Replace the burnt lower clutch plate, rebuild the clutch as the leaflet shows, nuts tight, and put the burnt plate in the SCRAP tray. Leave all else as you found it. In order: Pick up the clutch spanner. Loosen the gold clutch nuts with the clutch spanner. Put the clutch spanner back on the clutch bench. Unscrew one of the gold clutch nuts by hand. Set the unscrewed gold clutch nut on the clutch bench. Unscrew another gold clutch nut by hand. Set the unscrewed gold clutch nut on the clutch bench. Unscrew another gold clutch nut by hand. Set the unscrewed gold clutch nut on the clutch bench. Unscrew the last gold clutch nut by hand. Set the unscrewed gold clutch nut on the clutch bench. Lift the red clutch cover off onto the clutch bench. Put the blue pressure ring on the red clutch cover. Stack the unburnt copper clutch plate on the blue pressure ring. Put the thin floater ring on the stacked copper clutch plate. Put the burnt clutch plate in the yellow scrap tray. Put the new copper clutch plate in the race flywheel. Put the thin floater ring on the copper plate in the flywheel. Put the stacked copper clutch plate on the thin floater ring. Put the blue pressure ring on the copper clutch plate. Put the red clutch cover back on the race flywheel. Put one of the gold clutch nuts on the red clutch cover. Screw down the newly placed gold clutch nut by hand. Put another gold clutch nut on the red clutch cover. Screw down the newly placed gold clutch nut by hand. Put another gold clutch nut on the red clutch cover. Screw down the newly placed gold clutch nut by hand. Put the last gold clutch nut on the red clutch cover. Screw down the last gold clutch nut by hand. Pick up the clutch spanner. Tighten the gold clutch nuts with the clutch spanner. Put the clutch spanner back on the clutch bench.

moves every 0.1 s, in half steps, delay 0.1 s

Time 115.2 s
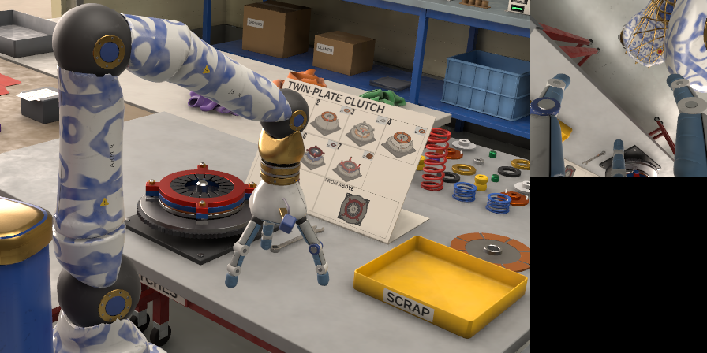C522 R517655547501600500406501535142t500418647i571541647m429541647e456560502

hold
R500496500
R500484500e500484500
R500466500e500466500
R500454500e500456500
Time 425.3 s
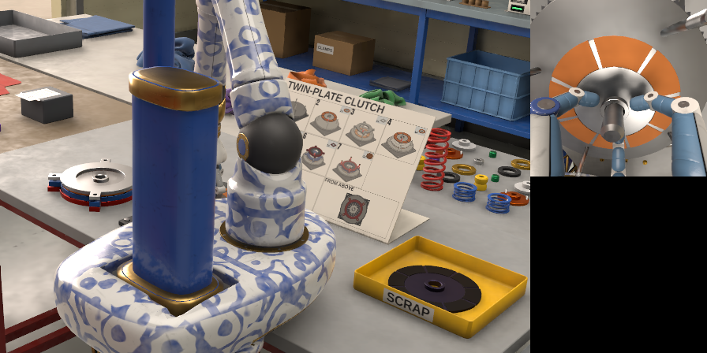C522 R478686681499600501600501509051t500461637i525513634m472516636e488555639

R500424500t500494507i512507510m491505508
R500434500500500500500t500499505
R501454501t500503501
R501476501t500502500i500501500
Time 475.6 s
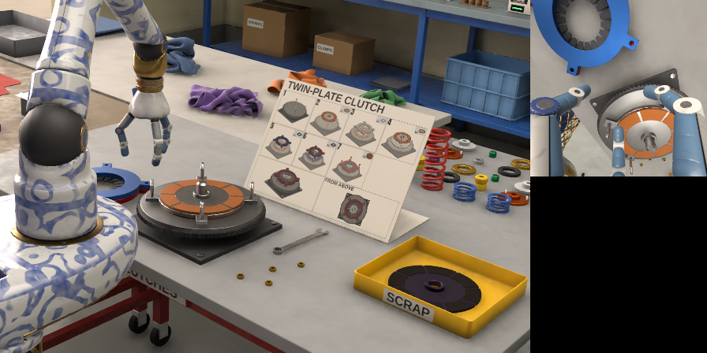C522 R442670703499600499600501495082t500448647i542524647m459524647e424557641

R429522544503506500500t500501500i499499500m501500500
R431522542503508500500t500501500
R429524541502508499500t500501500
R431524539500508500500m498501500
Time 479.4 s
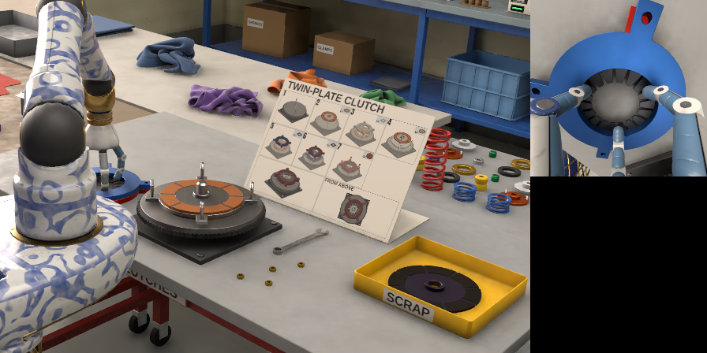C522 R412697723502600501598499482083t500448647i541523647m457524647e407584660

Rt500466494i541526489m462522491
R499526498t500465493i543526488m461523490
Rt500464492i544527486m460524489
Rt500463492i546528485m459525488
Rt500462491i547529484m458525487
Rt500461491i548529483m456526486
Rt500460491m455527485
Rm454528484
Rt500460491i548530483m453528483
hold
hold
hold
hold
Rm454528483
R500528500
hold
R500526500t500459491
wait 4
Rm454529483
hold
hold
hold
R500528500t500458490
hold
R500526500
hold
hold
Ri548529483
hold
hold
R500528500t500457490
hold
hold
R500526500m455529483
hold
hold
Rm455530483
hold
Rt500456490
hold
R500528500
hold
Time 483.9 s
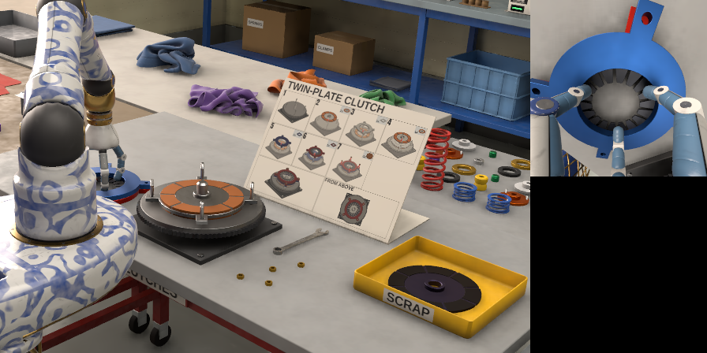C522 R412697723501600501598499482083t500448647i541524647m457524647e407583660

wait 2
Rt500456489
hold
Rt500455489
hold
R500502503500500500500
R500504503498500501500
R500508500498500504500m456531483
R500508497
R500500497t500455488
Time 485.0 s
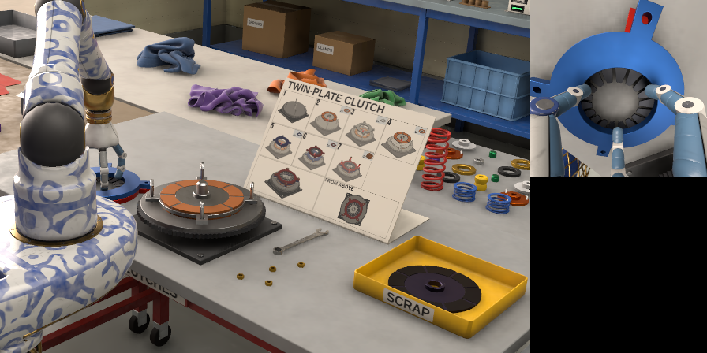C522 R412697723502600501598498482086t500448647i544525647m455525647e407583660

R500492497i545529483
R500482500t500454488
R500470500
R500462500
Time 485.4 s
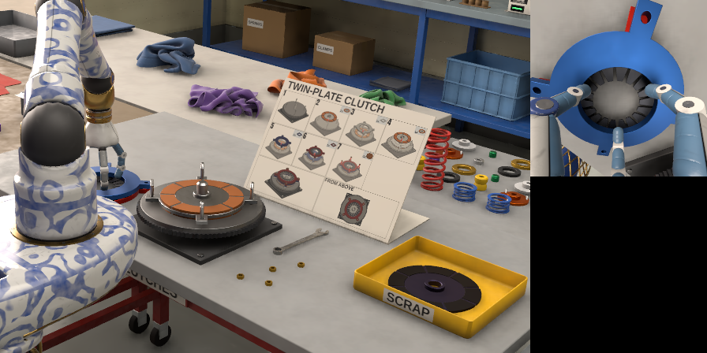C522 R412696723502600500598498482087t500447647i545524647m456525647e407582659

R500468500
hold
Ri544530483m457531483
hold
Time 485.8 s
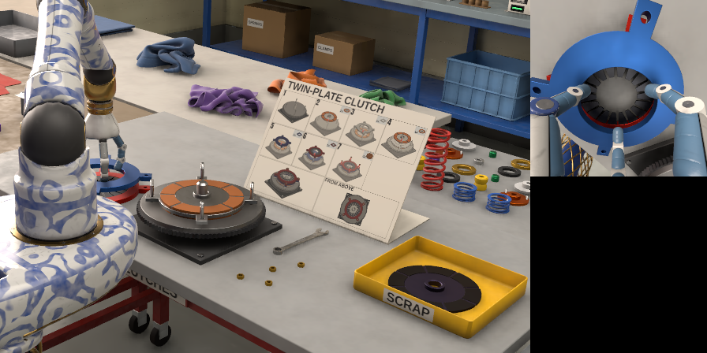C522 R412691723500600500598500482087t500447647i545524647m456525647e408579658

Rm457532483
Ri543531483
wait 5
Ri543532483
hold
Rm458533483
hold
hold
hold
Ri542532483
Ri542533483
hold
hold
hold
hold
Rm458533483
Ri542533483
hold
hold
hold
Ri542534483m458534483
hold
hold
hold
Ri541533483
hold
hold
R509480492
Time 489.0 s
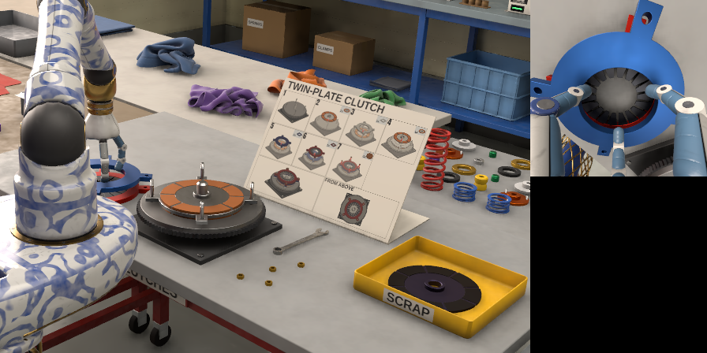C522 R412691723500600500598500482087t500448647i545526647m455526647e408579658

R521464484
R539444474
R553432467
R565426459
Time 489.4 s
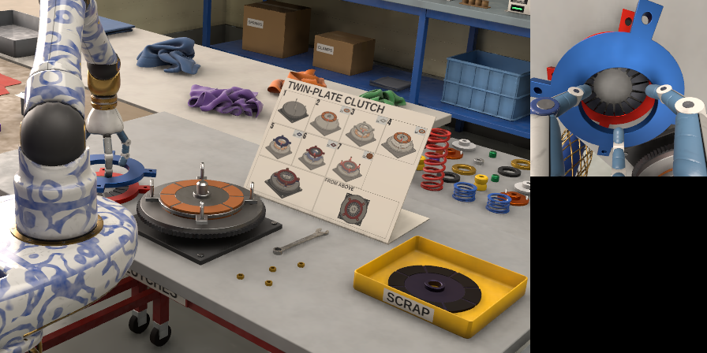C522 R416685720500600500598500482087t500448647i545526647m455526647e410574655

R573428452
R579440447499498498500
R584456445i541533483
R589472441499500498500
